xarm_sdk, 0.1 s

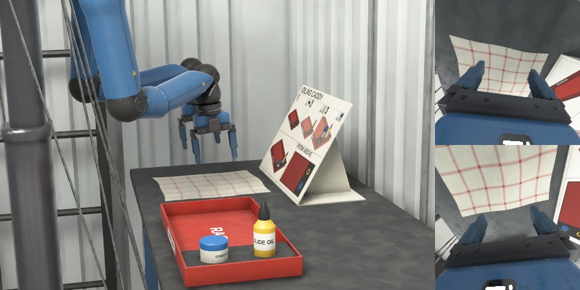R 379 57 111, 10 0 -100, 99 5 10, 94. L 368 264 111, 10 1 -100, 99 6 10, 94. Base. Camera 67 -1838 557, 16 96 -21, 98 -17 -3
right.set_servo_cartesian([379.5, 57.3, 111.4, 174.3, 0.2, 93.0])
right.set_gripper_position(850)
left.set_servo_cartesian([368.3, 263.5, 111.2, 174.4, -0.1, 93.3])
left.set_gripper_position(850)
base.move(0.0, 0.0, 0.0)

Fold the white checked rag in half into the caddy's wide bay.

right.set_servo_cartesian([379.6, 57.4, 110.1, 174.4, 0.3, 93.1])
right.set_gripper_position(741)
left.set_servo_cartesian([368.5, 263.6, 110.0, 174.4, -0.1, 93.3])
left.set_gripper_position(741)
base.move(-0.1, -0.1, 0.0)
